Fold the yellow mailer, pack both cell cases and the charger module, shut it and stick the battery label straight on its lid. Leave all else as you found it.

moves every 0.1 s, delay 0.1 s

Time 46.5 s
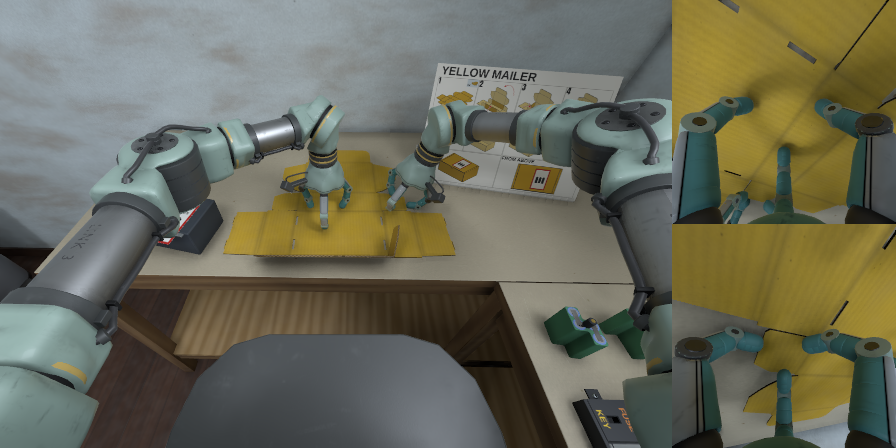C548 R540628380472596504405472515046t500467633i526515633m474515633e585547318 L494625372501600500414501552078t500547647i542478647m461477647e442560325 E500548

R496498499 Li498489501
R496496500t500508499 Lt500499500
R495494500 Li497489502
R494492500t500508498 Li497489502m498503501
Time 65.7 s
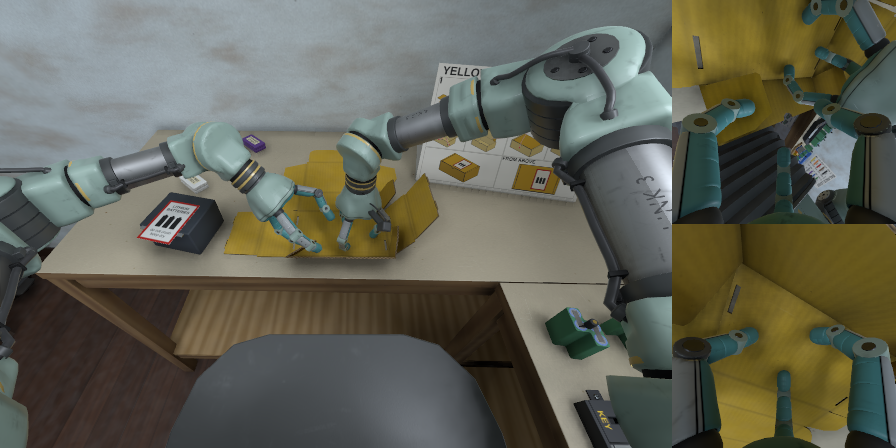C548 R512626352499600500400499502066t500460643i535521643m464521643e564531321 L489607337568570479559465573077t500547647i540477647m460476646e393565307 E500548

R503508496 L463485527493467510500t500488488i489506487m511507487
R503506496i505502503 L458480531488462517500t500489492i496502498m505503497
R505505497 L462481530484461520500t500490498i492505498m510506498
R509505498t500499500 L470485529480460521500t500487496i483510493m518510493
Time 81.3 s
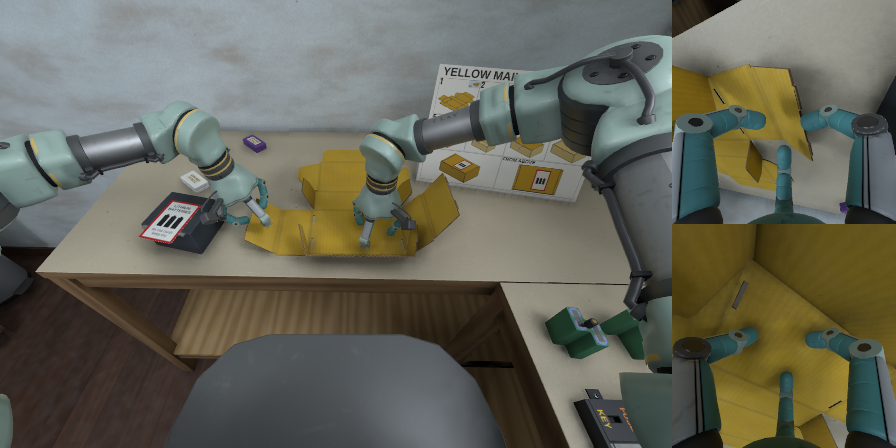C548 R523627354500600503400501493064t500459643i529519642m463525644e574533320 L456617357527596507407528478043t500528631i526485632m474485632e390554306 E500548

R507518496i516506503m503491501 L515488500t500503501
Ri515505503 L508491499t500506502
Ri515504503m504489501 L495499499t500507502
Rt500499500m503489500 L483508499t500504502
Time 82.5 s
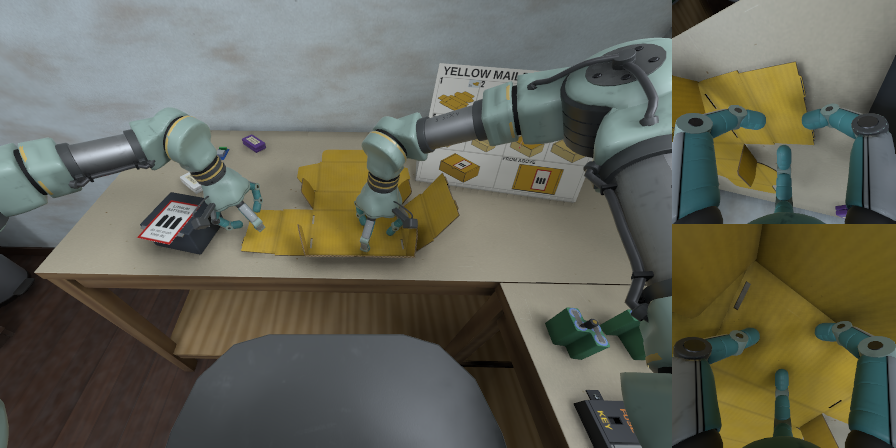C548 R522626353499600500400499493068t500461643i542523643m465517643e575533319 L452619356528596507407529479044t500530633i526485632m474485632e386555303 E500548

Ri502499504
Ri501499503m502500500
Ri500499503m502501500 L502499500
Ri499498503
Rt500497501i498498503m502502500
Ri496497503m502503501 L502499500
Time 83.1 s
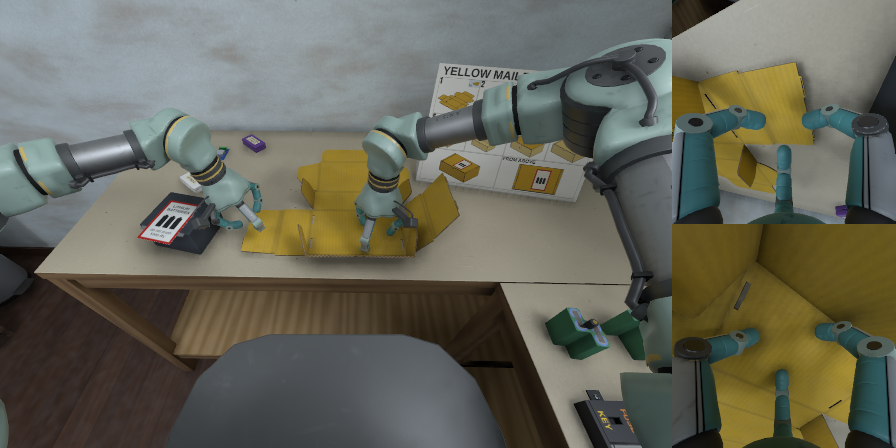C548 R523626353499600499400499493068t500461642i541523643m464517643e575534319 L452619356528596507407529479044t500530633i526485632m474485632e386555303 E500548

Ri495497503
Ri495496503m502504501
Ri494496503
Ri494496502m502504501 L500502501e501497501
Ri493495502 L498507500e500501500
Rt500497502i493495502 L496513500
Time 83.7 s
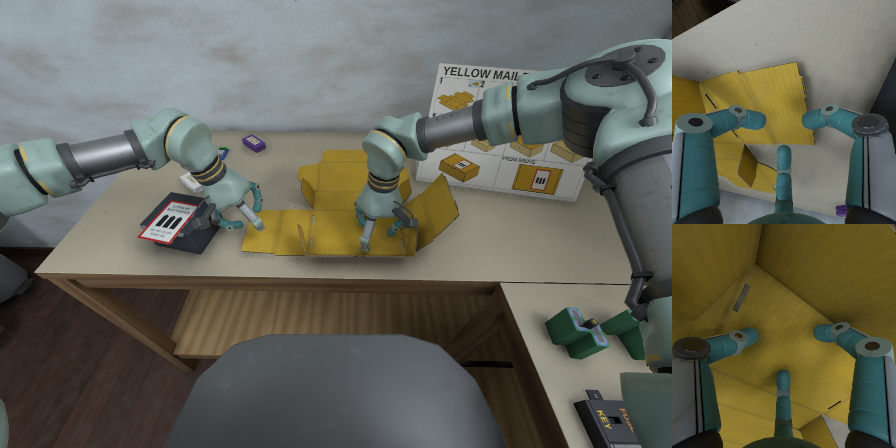C548 R523626353499600499400498493068t500460642i539523644m465519643e575534319 L452619356528596507407529479044t500530633i526485632m474485632e387555303 E500548

Ri492495502m501503501 L494519499
Ri491494502m500503501 L497520500
L500517501
Ri490494501 L503512501
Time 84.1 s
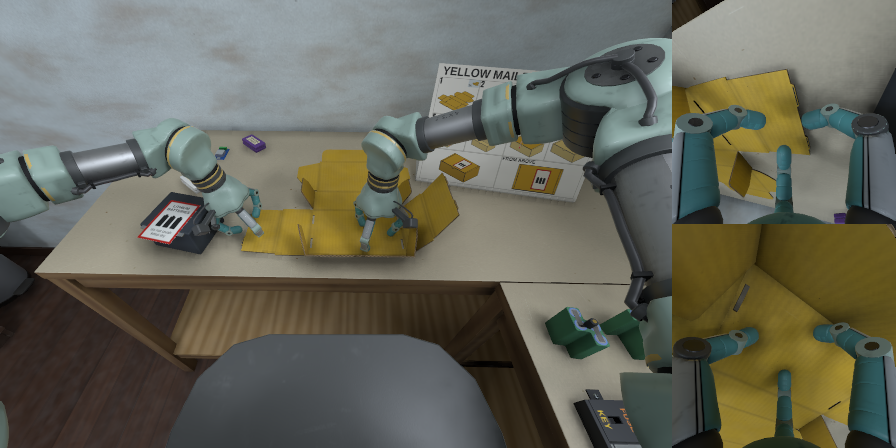C548 R523626353499600499400499493067t500460643i539522644m466521643e575533320 L450625356528596507407529479044t500530633i526485632m474485632e386557302 E500548

Rt500498501i490494501
Ri490493501m499502501
Ri489493501
hold
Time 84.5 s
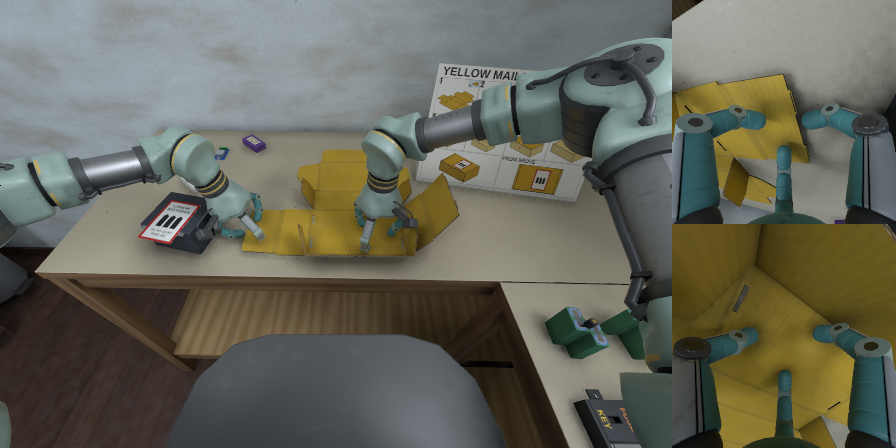C548 R523626353499600499400499493068t500459643i538522643m465521643e574533320 L451627357528596507407529479044t500530633i526485632m474485632e387559303 E500548

Ri489493500
Ri488492500
R504517498 L503500501
R503517497t500499501m499501501 L505499502
R502517497i488492500 L508499503
R501517497i487492500 L509499503
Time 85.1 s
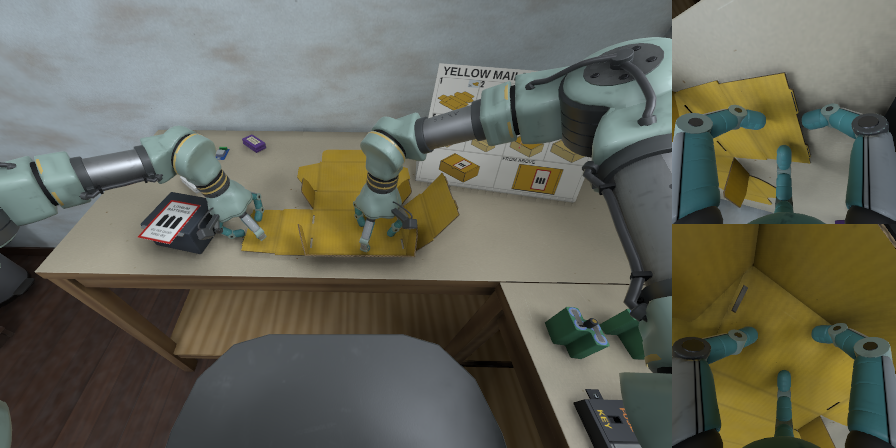C548 R522626353499600499400499493067t500459643i537521643m465520643e574533320 L451627357528596507407528479044t500530633i526485632m474485632e387559303 E500548

R501517497 L508499502
R501517497 L505500501t500500499
Rt500502500i487493499
Ri487494499m500504501 Lt500498499
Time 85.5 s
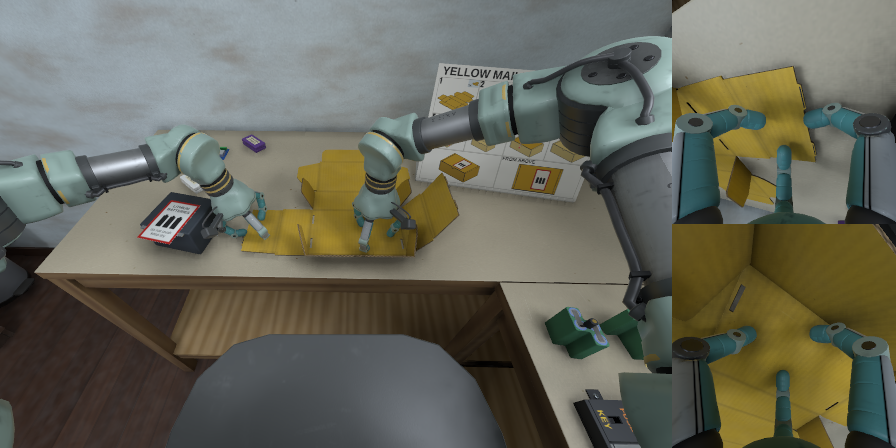C548 R522626352500600499400500493067t500457643i536519643m464519643e574533320 L453627357528596507407529479045t500532633i526485632m474485632e388559304 E500548

L503500500t500497499
Rt500504500i492497500m499504502
Ri496499501 Lt500496499
R502516498t500504501i499501502
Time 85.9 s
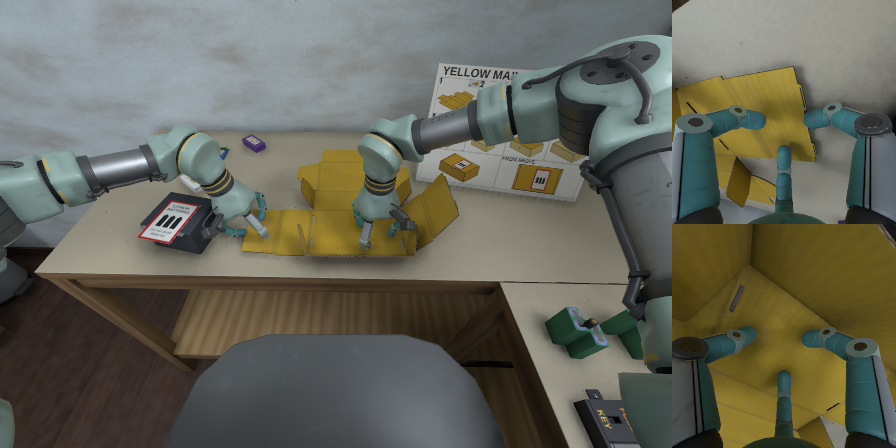C548 R522627352501600501400501493060t500457643i527515642m465521642e573533320 L453627357528596507407529478045t500532632i526485632m474485632e388559304 E500548

Rt500505501i502502502 L504499500
Ri503504502 L506498501t500495499
Rt500505500i505505502m498502503 L507496501t500495500
Rt500506500i507505502 L507495501
Ri509506503 L507493500t500494499
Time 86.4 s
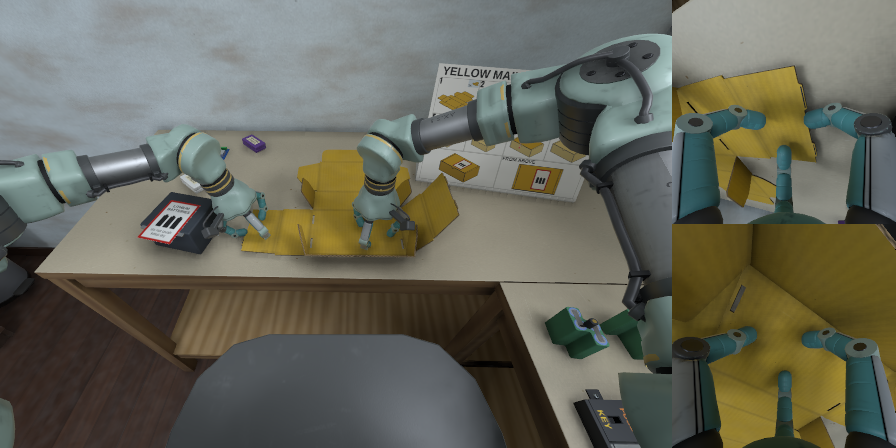C548 R522627352501600501400501494060t500458643i527515642m465522642e573533320 L453627358528596507407529478045t500532633i526485632m474485632e389559305 E500548

Rt500506500i510507503 L507491500t500492498
Rt500506500i511508503m497501503 L507488500
Rt500506500i513509503m496501503 L508486500t500491497
Ri514510503 L510484500t500491497
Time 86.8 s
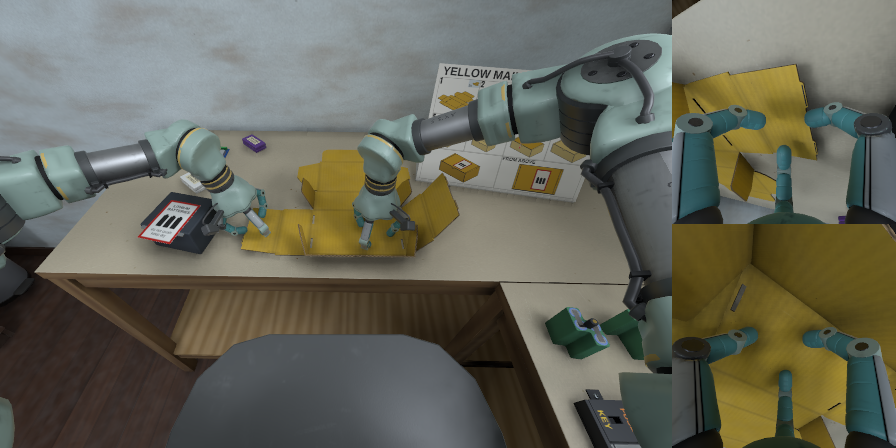C548 R522627353501600502400501494060t500459643i528516642m466522643e573533320 L454625358528596507407528478046t500533634i526485632m474485632e389558305 E500548

R502516497t500506500i514510503m495500503 L511483500t500491497
Ri514510503m494500503 L514482500
R503516497i514510503 L515483500t500492498
Ri514509503 L517484500t500493499
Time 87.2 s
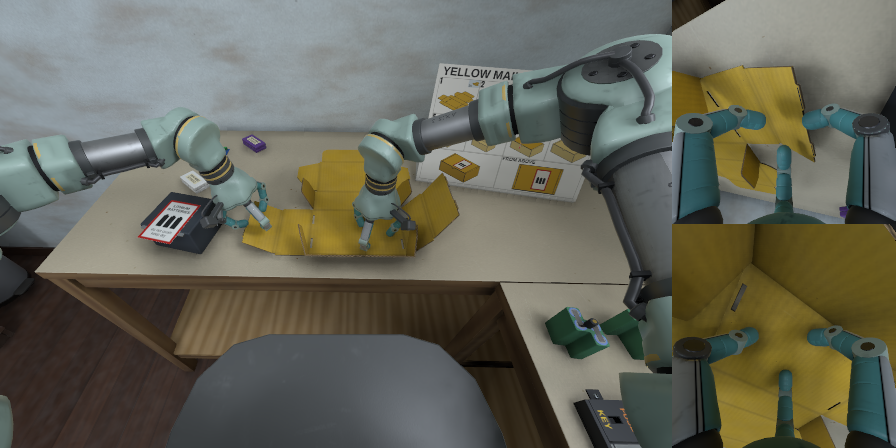C548 R522627353501600502400501493062t500460643i532519642m467522643e574533320 L455620358528596507407528478044t500530632i526485632m474485632e389555305 E500548

R504516497m493499503 L519485500
Ri512507504 L518487500
Rm492498503 L515490499t500498500
Ri511505504 L503496499t500500501
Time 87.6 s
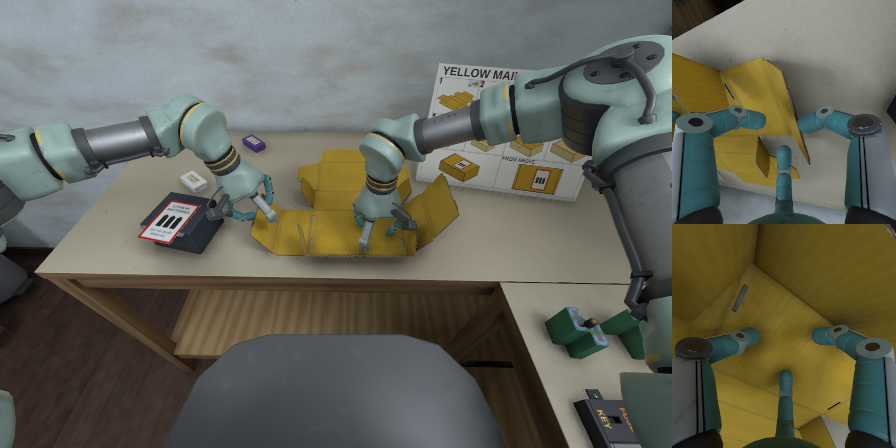C548 R522626353500600501400500493066t500461643i536523642m466523643e574533320 L460614357528596507407529479040t500524631i526485632m474485632e392552307 E500548

Ri510504504m491497503 L489503498t500502501
Rt500503499i509503503m491497502 L478512499t500503501
Rt500502499i508502503 L473520498t500503501
Ri507501503m490497502 L479519499t500503501
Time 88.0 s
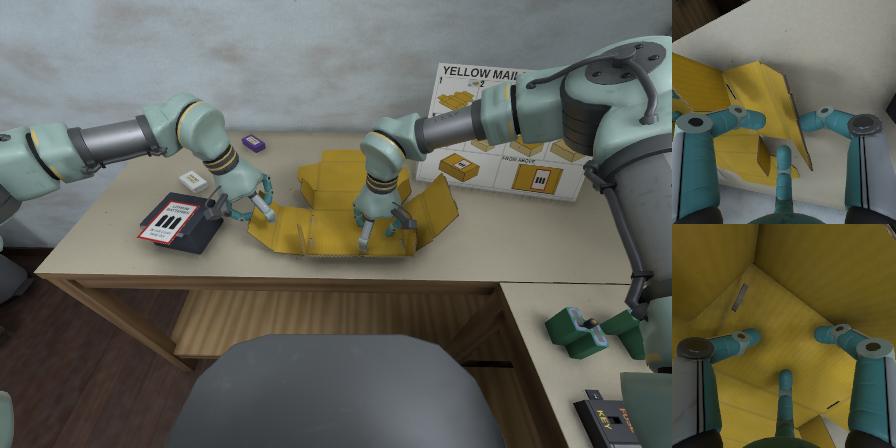C548 R522626353499600500400499493066t500463643i538524643m466522644e574533319 L458614357528596507407529479041t500526632i526485632m474485632e390552306 E500548

R505516497t500499500 L488512499t500503501
Ri505501503m490498502 L496504500t500502500
Rt500498501i505501504
Rt500497501i504500504m490499502
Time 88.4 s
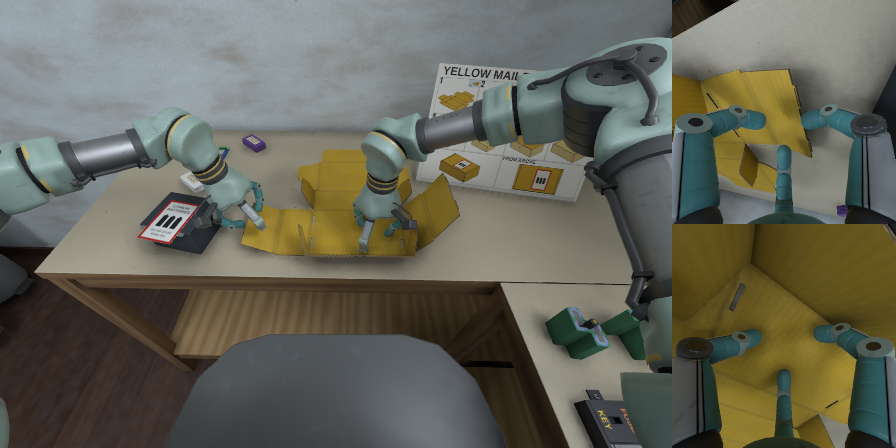C548 R522626352498600500400498492065t500463642i539523643m466520643e575533319 L453619356528596507407529479044t500529633i526485632m474485632e387555303 E500548

Rm490499502
Rt500496501i503499504m491500502 L501502500499500498500t500504502i505497504m495497504
L500509501498500492500t500507507i509495510m491495510
Rt500496501i502499503m493501502 L499514502498500485500t500511510i509495510m491495510
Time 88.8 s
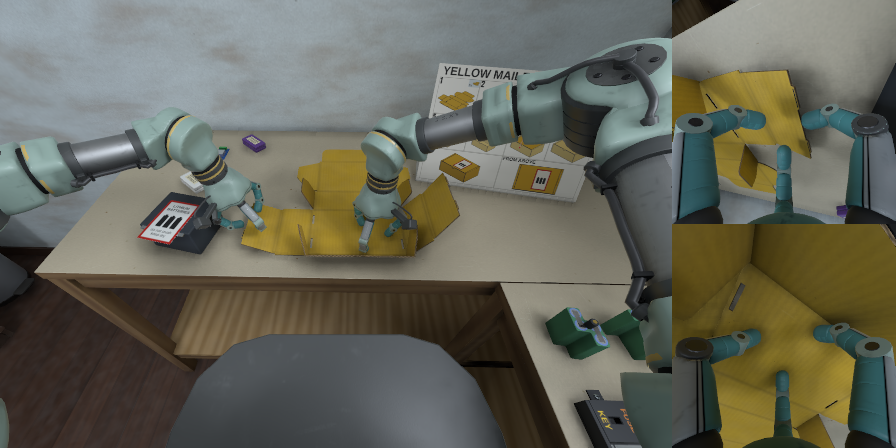C548 R522626352498600500400498492067t500463642i539522643m462519643e575533319 L453619356529596507407529479045t500530633i527485633m474485633e387555303 E500548

Rt500496501i502499503m494501502 L499509501501500480500
Rt500495501i501498503m496501502 L503501500504501478500
Rm497502502 L512494498507504479500t500504503
Rt500495501i500498503 L523492497509508481500t500501500
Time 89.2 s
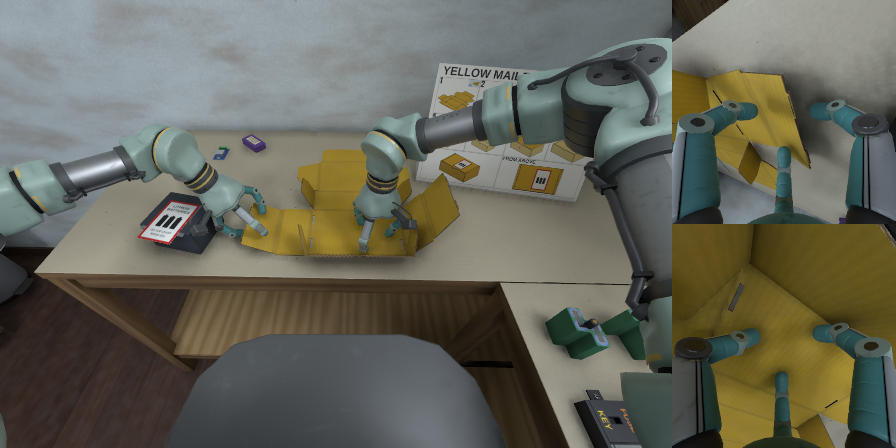C548 R522626352498600500400498493069t500461642i538522644m460519643e575533319 L453622357547588507414547479066t500541643i536479643m465480643e382563298 E500548

Ri499498503m499502502 L535493496508511487500t500498498e503513500
Ri499497502m500502501 L542491495507512492500t500499498e512505511
Ri498497502m500503501 L539482496505512496500t500499500
Rm501503501 L533472497502510498500t500501501
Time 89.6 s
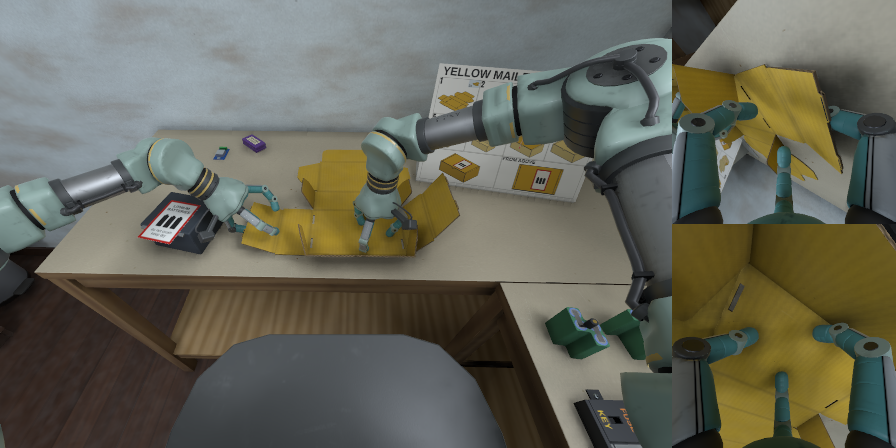C548 R522626352498600500400498493070t500460643i538522644m460519644e575533319 L463620355562578508422563493065t500540642i536479643m464480643e382568297 E500548

Ri497496502m502503501 L531462498500508499500
Rm503503501 L535458499498506500500
Ri496496502m504503501 L543459499497504500500t500497500
Ri495495502 L550466500497503500500
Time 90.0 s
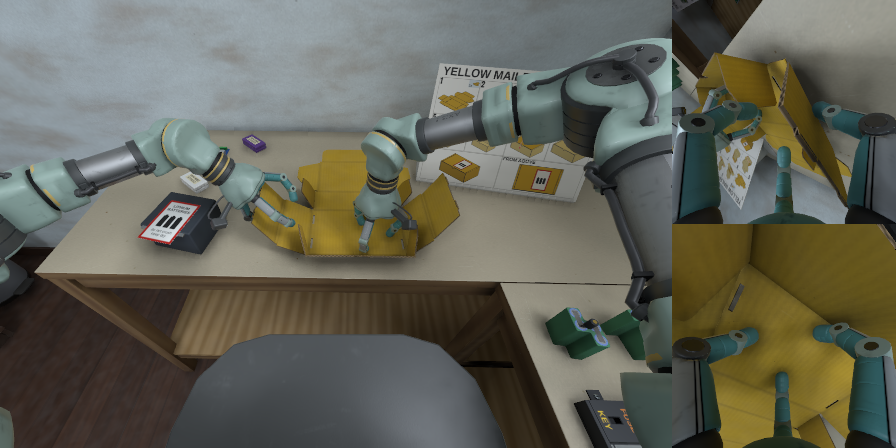C548 R522626352498600500400498493070t500460642i539522644m460520643e575533319 L473609354564577503423564501068t500543643i536479643m464480643e387563303 E500548

Rm505503501 L554476499498501499500t500497500
Ri494495501m506504501 L555487499498500497500
Rm507504501 L550498499499500496500t500497499
Ri493494501 L541505499500500495500
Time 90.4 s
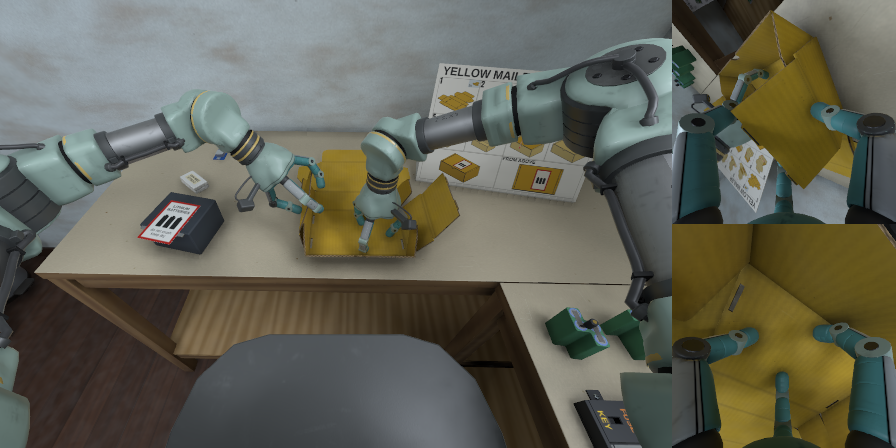C548 R522626352498600499400498494070t500460642i539522644m461520643e575533319 L490600354565576499424565502067t500542644i536479643m464480643e397559311 E500548

Ri492494501m507503501 L527505500500500496500
L515503500t500495499
Ri491494500m506502500
Rm505501500 Lt500493499
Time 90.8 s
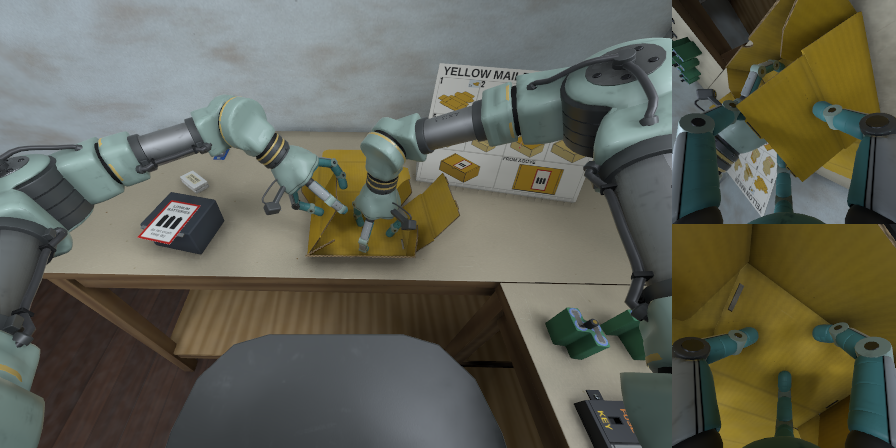C548 R522626352498600500400498493069t500459642i539522643m464522643e575533319 L500601354567574499426567501069t500545643i536479643m465479643e404561314 E500548

Ri490494500 Lt500492499
Rt500498502i490493501m504499501 Lt500491499
Ri489493501m503499501 L501499500500500500500t500493499i497502496m503503496
L489491500500500503500t500496500i495503494m504503494
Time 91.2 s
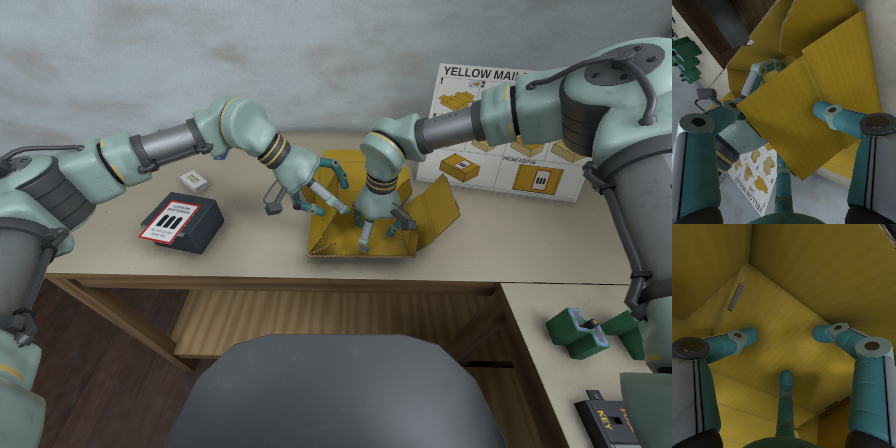C548 R522626352499600500400499493068t500459642i538522643m466523643e575533319 L500601354568574499426568501069t500545643i536479643m465479643e404562314 E500548

Ri488493500m502498500 L475480500500500507500m504503494
Rt500498501m501497501 L462470501500500513500i496502494m504503494
Ri488492500 L459463501500500518500t500499500i496502495m504503495
Ri487492500 L469456501500500522500t500497499i497501499m503502499
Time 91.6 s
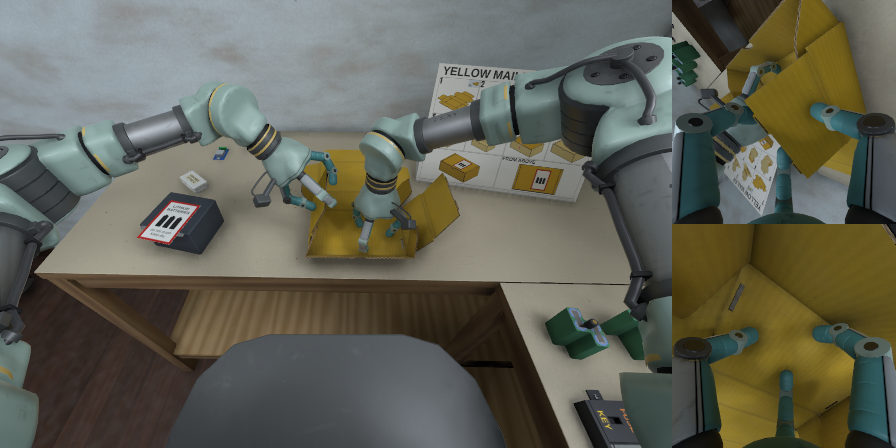C548 R521626352499600500400499493067t500460643i538522643m466523643e574533319 L493597354562578499422562502058t500541643i530483637m469482636e401556313 E500548

Rm500496501 L484452502501501524500t500492496i494503498m506504498
Ri487492499m500496500 L496466513508509524500t500491495i494504497m507504497
L501487527515519523500t500492496i494504496m507504496
Rm500495501 L501505538519529522500t500493495i494504496m506503496
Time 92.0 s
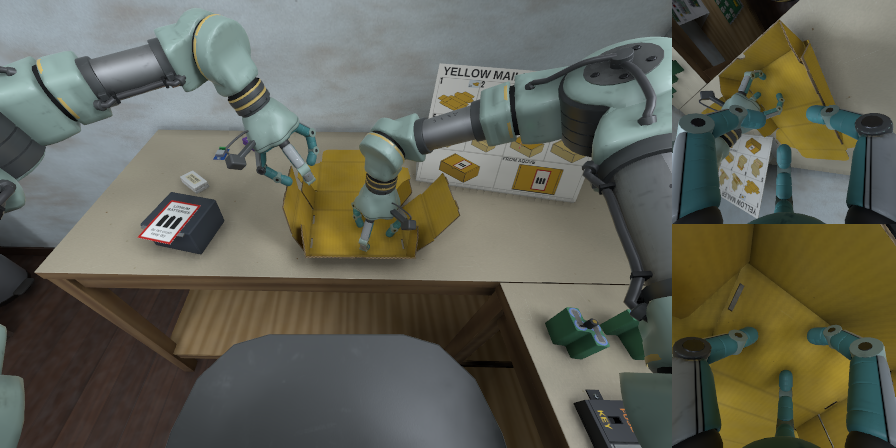C548 R522626352499600500400499492063t500459643i532518643m466523643e574533320 L485583355541591500409541505045t500535640i525485633m475486633e405537314 E500548

Rt500498501i496497500m499495501 L500513543520534521500t500499494i504498501m496497501
Ri499499501m499495501 L500516543517537520500t500501496
Ri502501501 L500518541514539519500
Ri504502502 L500519540509541517500t500501499
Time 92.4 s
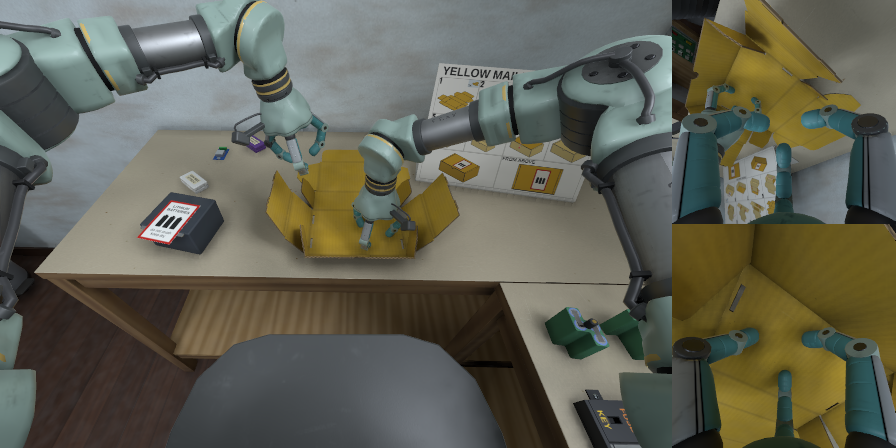C548 R522627352500600501400500493058t500460642i527515642m466521642e573533320 L484586368520598510411514544041t500530634i524486632m476486632e419530318 E500548

Ri505503502m498495502 L499520538504542515500
Ri507504503 L498527535499540514500m499500500
Ri509505503 L496533532496535513500
Ri510506503 L495542523494521509500
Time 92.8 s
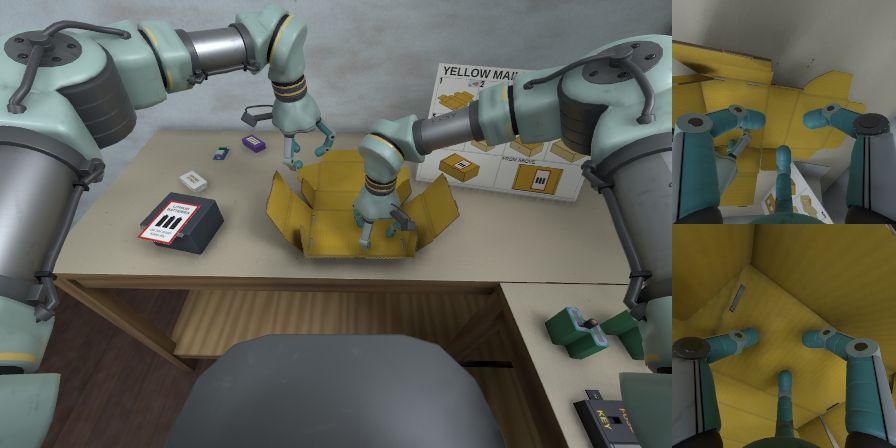C548 R522627352500600501400500493058t500461642i527516641m466521642e573533319 L483593381507599510440496580045t500531633i526485633m474484633e434532321 E500548

Ri512507503m497494502 L494545513493506505500
Ri513507503 L495535505494498502500
Rt500497502i514508503m496495502
Ri515508503 L499506500
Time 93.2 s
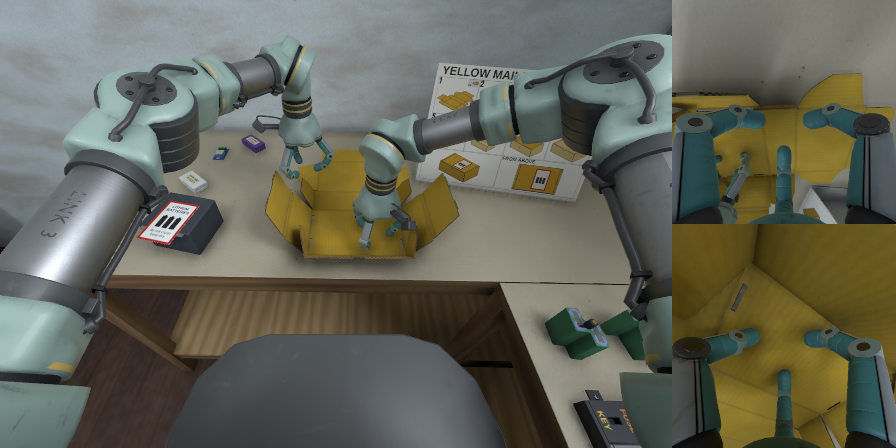C548 R522627352500600502400500493059t500461642i529517641m466520642e573533319 L480607387500600502454498589046t500531633i527485633m473485633e447542324 E500548

Ri515509503m495497502
Rt500497502i515508503
Ri515508503 L500500499
R503516496i515508504m495499503 L499507499t500496500i495502500m504502500
